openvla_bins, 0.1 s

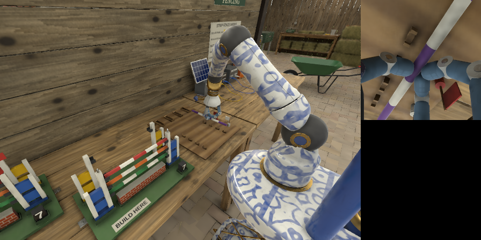R 173 -12 998, -1 85 53, 68 -39 62, 7, tips 0 -17 133, 7 5 133, -6 5 133. Base. Camera 1407, 0 -85 -53

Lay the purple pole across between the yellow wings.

116 126 115 128 120 123 0 128 128 128 128 128 128 128 128 128 128 128 128
